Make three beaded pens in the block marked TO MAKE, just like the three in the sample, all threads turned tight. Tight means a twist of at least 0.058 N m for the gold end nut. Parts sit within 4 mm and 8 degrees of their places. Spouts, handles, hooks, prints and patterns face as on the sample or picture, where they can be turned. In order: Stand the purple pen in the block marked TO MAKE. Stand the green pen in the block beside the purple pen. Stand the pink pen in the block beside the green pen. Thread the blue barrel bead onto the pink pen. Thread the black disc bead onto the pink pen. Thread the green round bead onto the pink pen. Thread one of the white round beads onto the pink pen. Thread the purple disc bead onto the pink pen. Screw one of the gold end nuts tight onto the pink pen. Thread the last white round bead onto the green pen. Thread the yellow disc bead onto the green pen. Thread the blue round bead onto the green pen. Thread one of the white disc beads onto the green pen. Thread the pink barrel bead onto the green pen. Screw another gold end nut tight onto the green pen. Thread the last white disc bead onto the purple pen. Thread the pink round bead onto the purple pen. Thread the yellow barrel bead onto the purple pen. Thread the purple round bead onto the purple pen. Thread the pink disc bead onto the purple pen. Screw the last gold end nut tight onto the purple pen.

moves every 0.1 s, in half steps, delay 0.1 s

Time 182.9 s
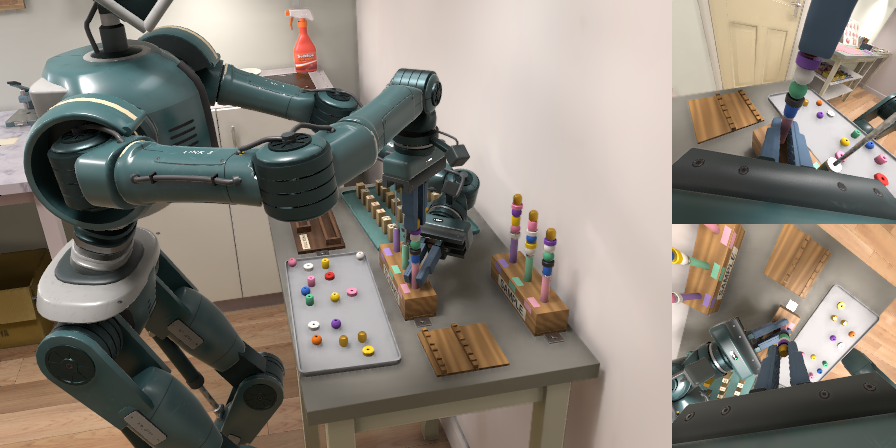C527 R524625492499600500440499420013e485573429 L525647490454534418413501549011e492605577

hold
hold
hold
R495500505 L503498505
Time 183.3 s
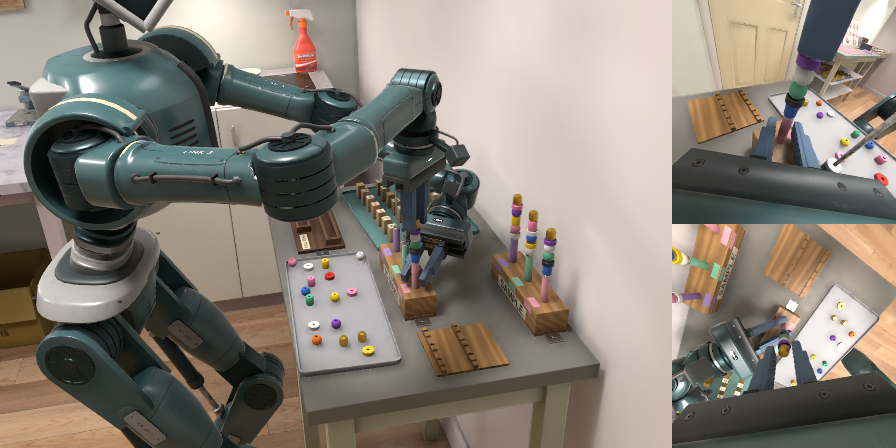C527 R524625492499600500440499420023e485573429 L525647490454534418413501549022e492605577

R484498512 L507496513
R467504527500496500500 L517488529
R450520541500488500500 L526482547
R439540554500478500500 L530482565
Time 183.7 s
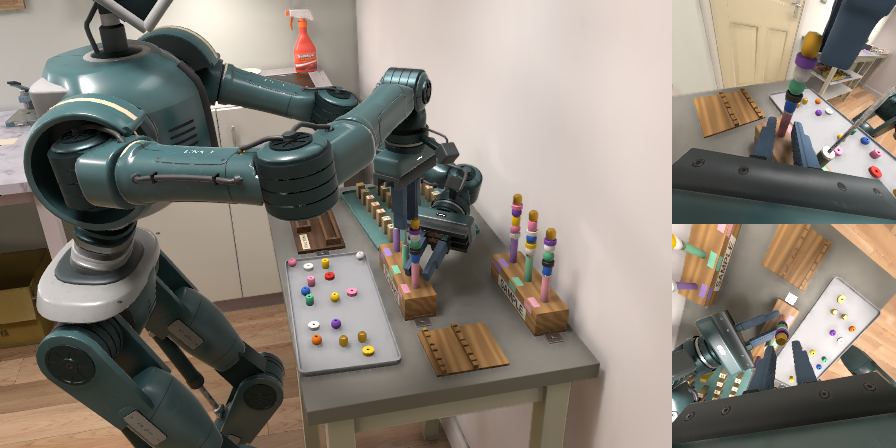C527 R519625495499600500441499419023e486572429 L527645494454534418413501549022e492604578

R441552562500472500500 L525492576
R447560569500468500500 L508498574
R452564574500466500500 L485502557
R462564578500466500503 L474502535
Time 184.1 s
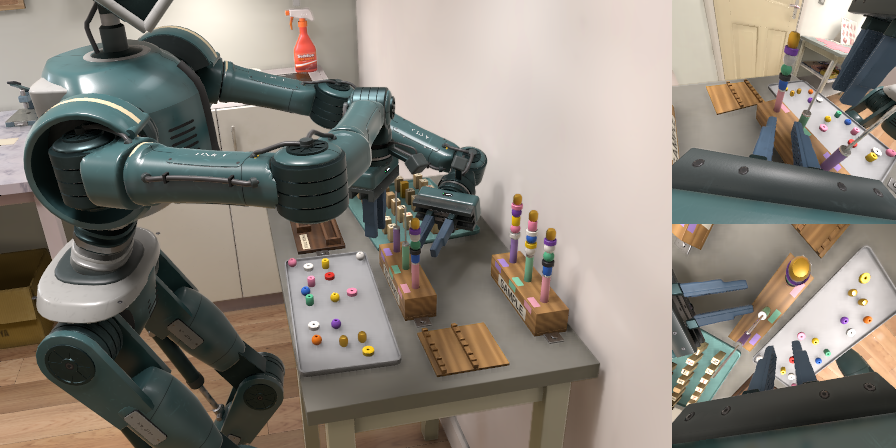C527 R507637509499600500460499409023e489577436 L531643509454534418413501549022e492603585

R470562578500466500500 L478500518
R479560573500468500500 L486500510
R490554568502474500500 L493500506
R497542554502480500500 L497500503
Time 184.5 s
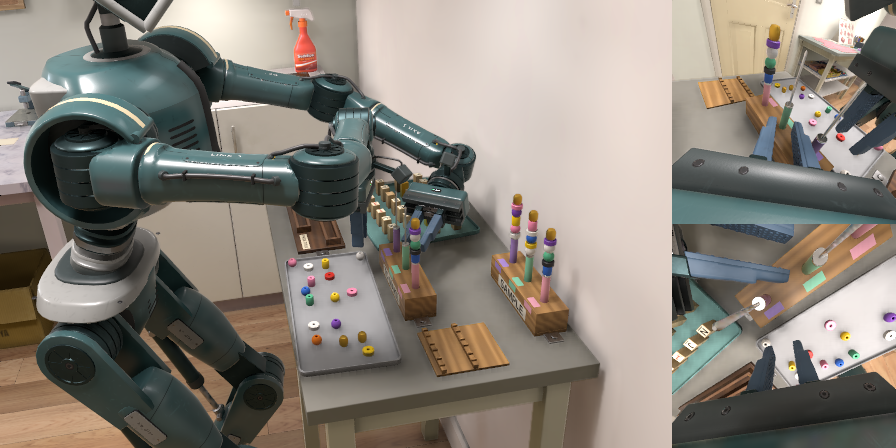C527 R502650525499600499482499402026e492585451 L527643513454534418413501549022e490602594

R501528537502486500500 L498500500
R501516520500492500500
R500508510
hold
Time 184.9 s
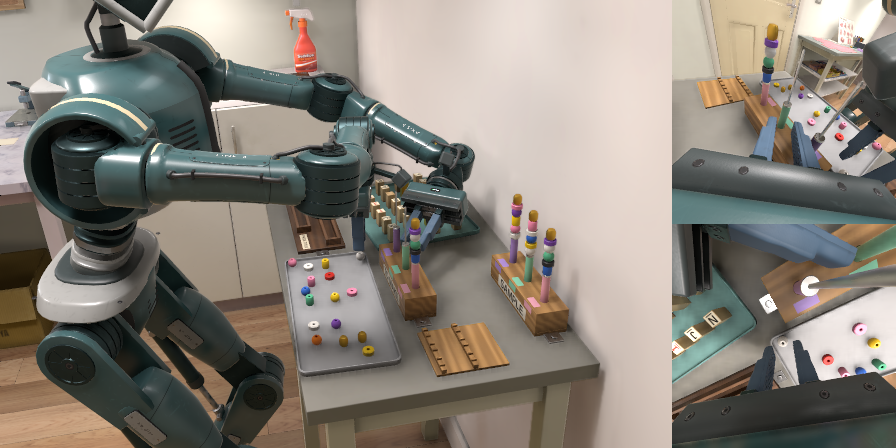C527 R502655532499600499491499400026e492588459 L526643513454534418413501549022e490602595

hold
R502500500
hold
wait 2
R500512500 L496504491
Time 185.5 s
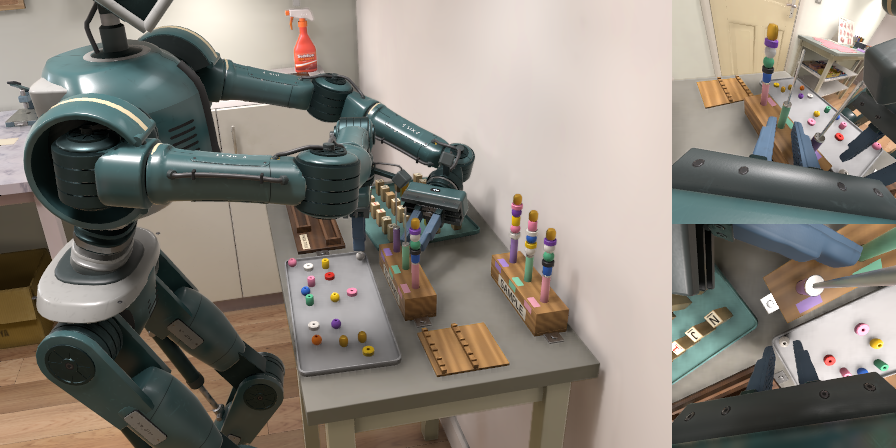C527 R502655532499600500491499400026e492589460 L526644513454534418413501549022e490602595

R500522500 L489508482
R500526500 L485512473e500500492
R500522498 L482512469500498500500
R500516498 L485510473
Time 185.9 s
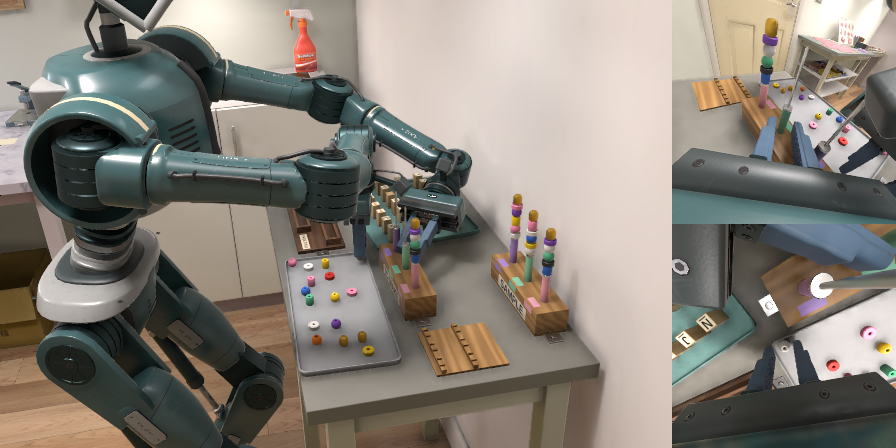C527 R502660532499600500491499400026e492590460 L524645509454534418413501549022e490603594

R500510500 L489508482
L496504491
L497502495
hold
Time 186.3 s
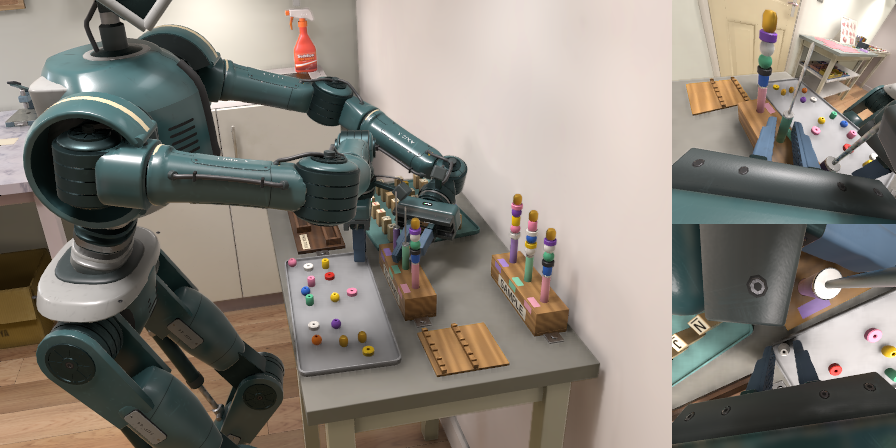C527 R502662532499600500491499400026e492592460 L522647506455534417413501548022e490604593

L500500500
hold
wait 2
R500500500500500500485 L500500500500500500478
hold
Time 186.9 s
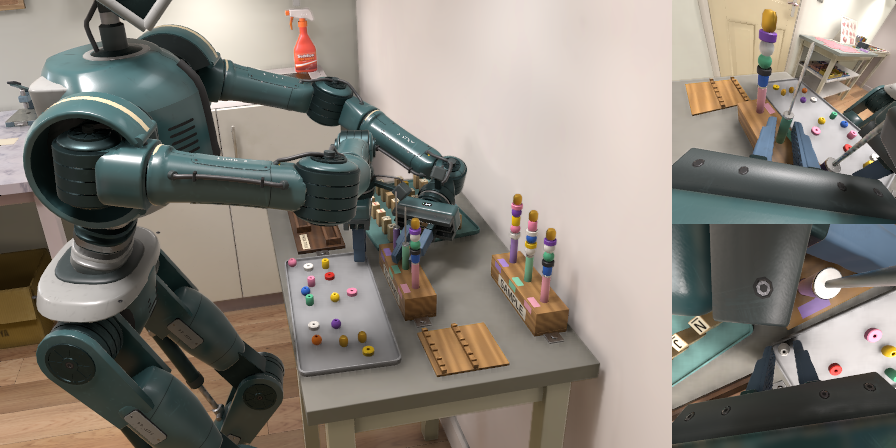C527 R502661532499600500491499400025e492592460 L522647506455534417413501548022e490604593

hold
hold
R500498500
R498488500500500500495
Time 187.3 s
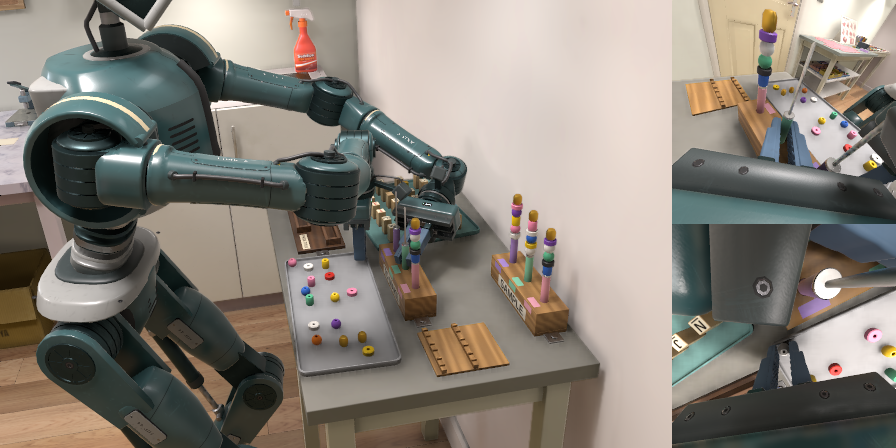C527 R502661532499600500491499400016e492592460 L522647506455534417412501548011e490604593

R497472497
R497448480
R499430463500498500500
R510418450
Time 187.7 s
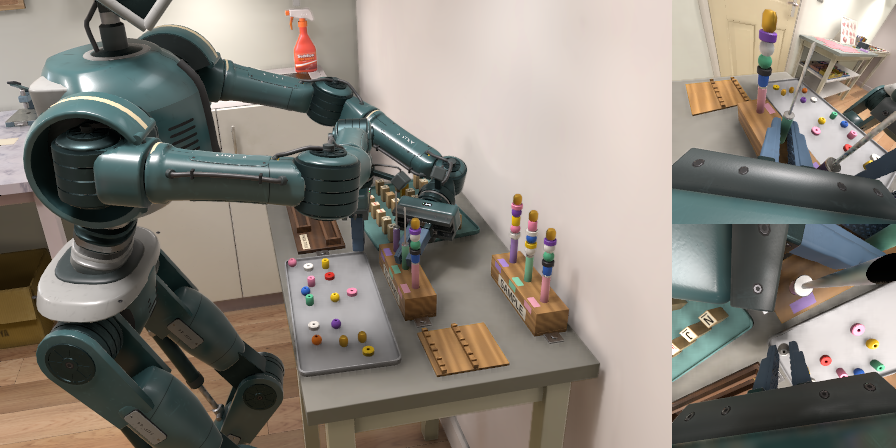C527 R501654530499600500491500400015e492588458 L522647506455534417413501548011e490604593

R521416445
R534416446
R542418446
R549420449
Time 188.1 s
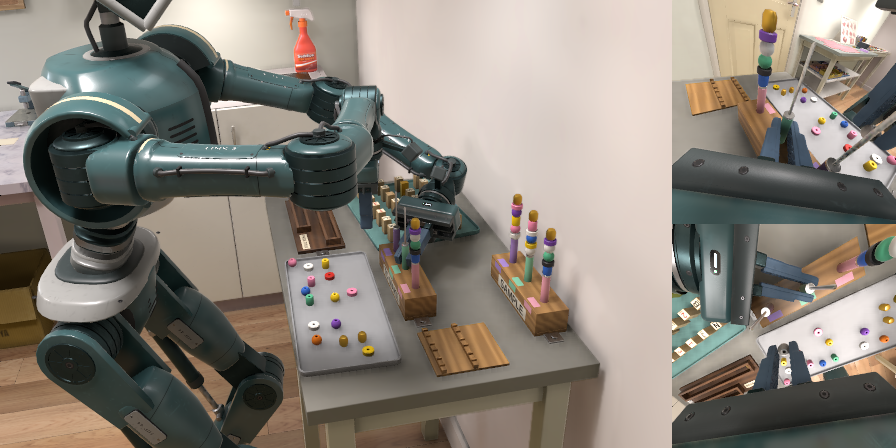C527 R507636518499600500492500400015e492579447 L522647506455534417412501548011e490604593

R554424454500498500500
R554434462
R551448471
R536466481498500500500
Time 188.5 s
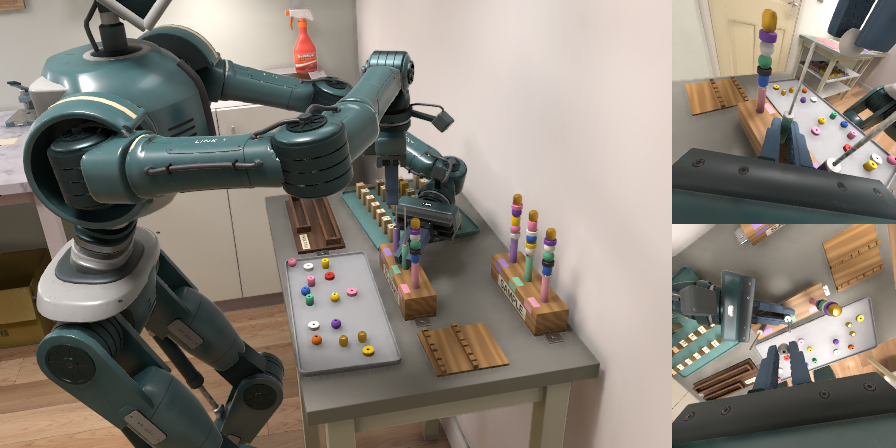C527 R518621509499600500493500400015e490571441 L522647506455534417412501548011e490604593

R522480490
R511490495
R505494497
hold
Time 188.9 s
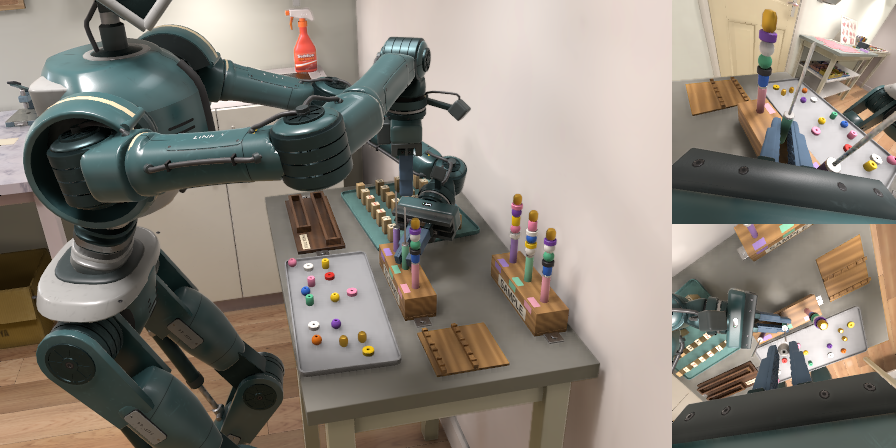C527 R522617507499600500493500400015e490569441 L522647506455534417412501548011e490604593

hold
hold
R498512500
R494522500
R493526498
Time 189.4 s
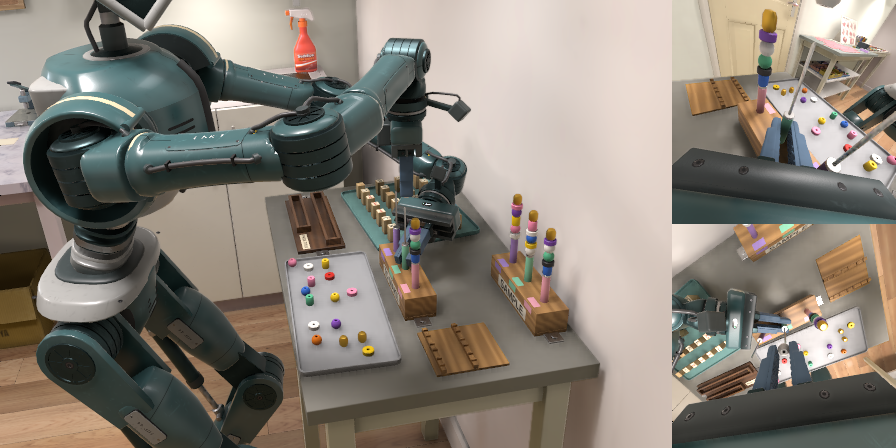C527 R522618507499600500493500400015e490569441 L522647506455534417412501548011e490604593

R498524499
R500524500
R500526500
R500536500
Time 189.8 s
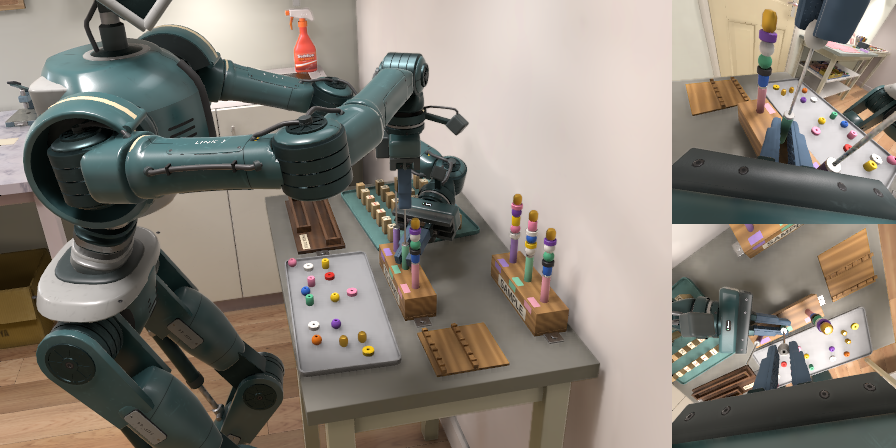C527 R521623507499600500493500400015e490572440 L522647506455534417412501548011e490604593

R500548500
R500554500
R500554500
R500546500
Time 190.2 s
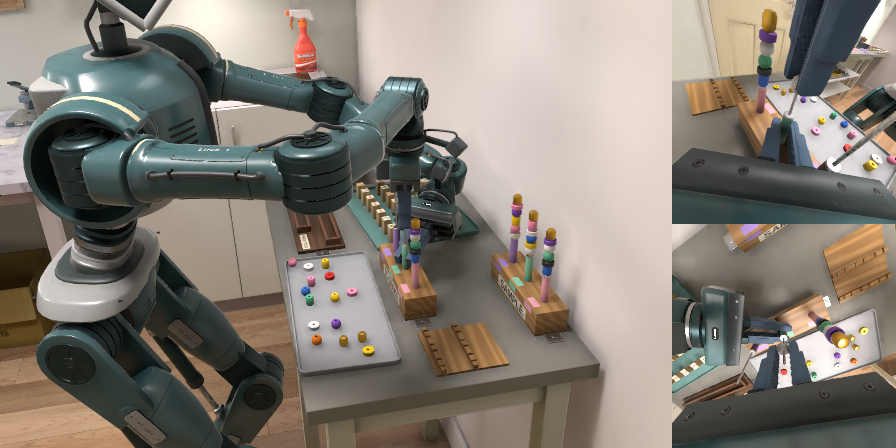C527 R521633507499600500493499400015e490577440 L522647506455534417412501548011e490604593

R500532500
R500518500
hold
hold
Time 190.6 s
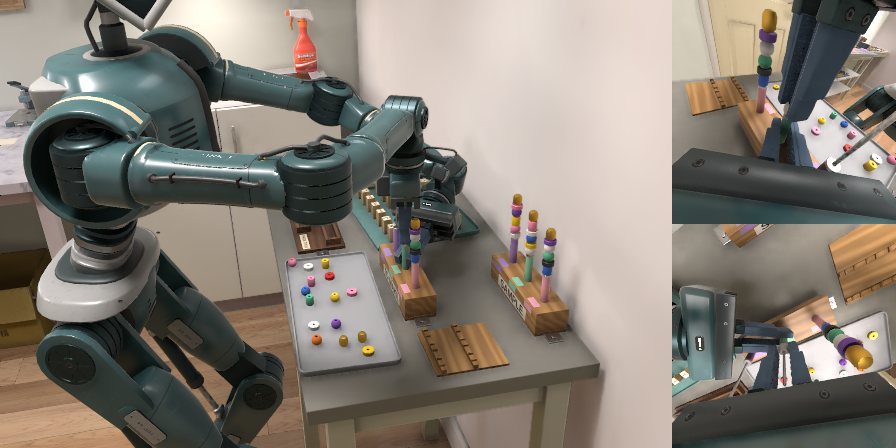C527 R521639507499600500493500400015e490580440 L522647506455534417412501548011e490604593

R500500500500500500510
R500500500500500500509
hold
hold
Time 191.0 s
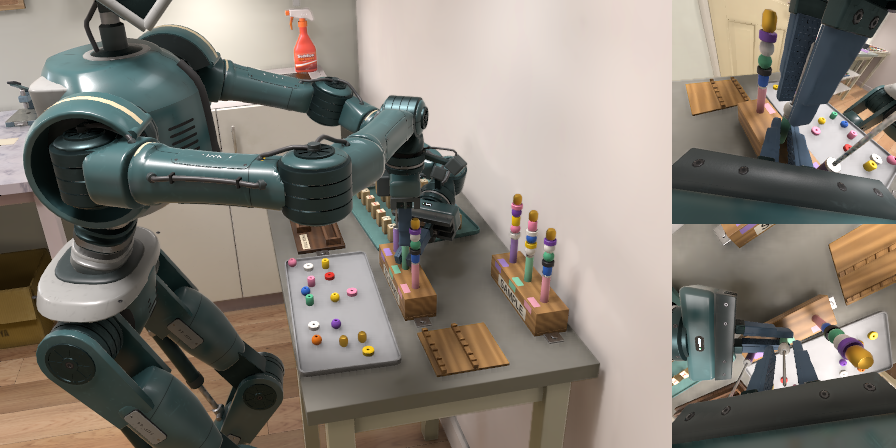C527 R521639507499600500493500400024e490580440 L522647506455534417412501548011e490604593

R498498500
R488498501
R473496498
R451502485500504500500
R438508466500510500500
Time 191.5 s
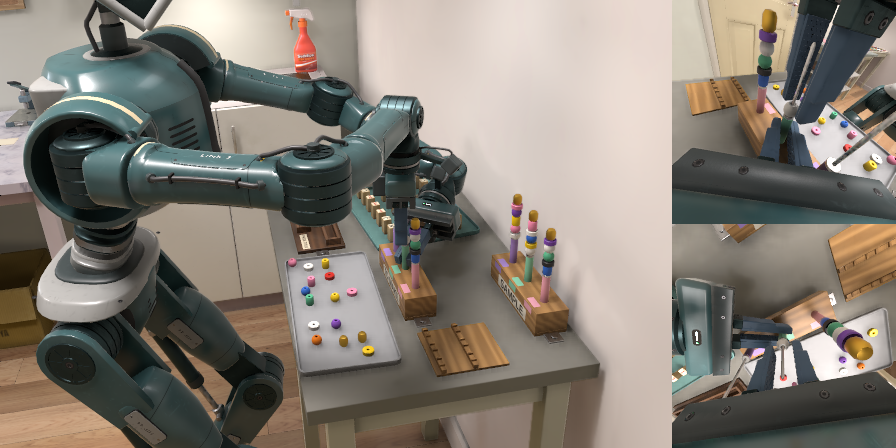C527 R518639507499600500493500400024e490580439 L522647506455534417413501548011e490604593

R446522439500520500500e474500430
R459532419500528500500e464508420
R468538405500530502500e454516413
R474540401500530502503e448516416
